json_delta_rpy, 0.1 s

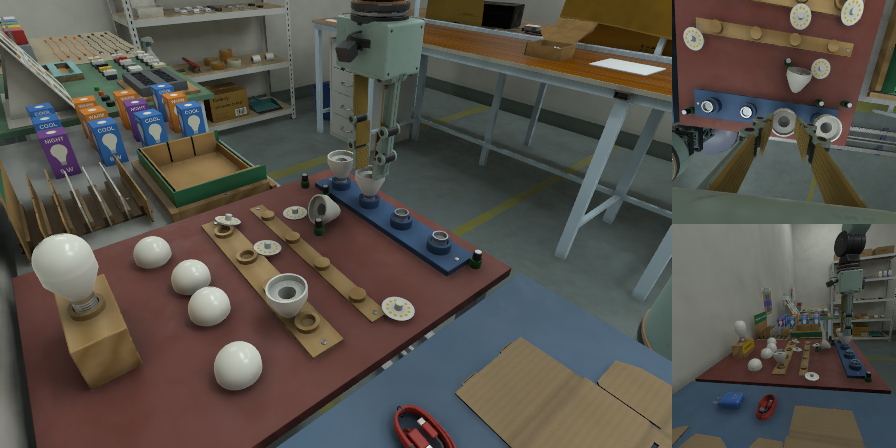R 341 -589 108, 0 0 -100, 0 -100 0, 43. Base. Camera 813 -87 436, -51 -65 -57, -79 61 0

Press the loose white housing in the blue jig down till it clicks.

{"arm": {"position": {"x": 9.9, "y": 5.4, "z": 12.1}, "rotation": {"roll": 0.1, "pitch": 0.1, "yaw": 0.0}, "grip": 0.19}}
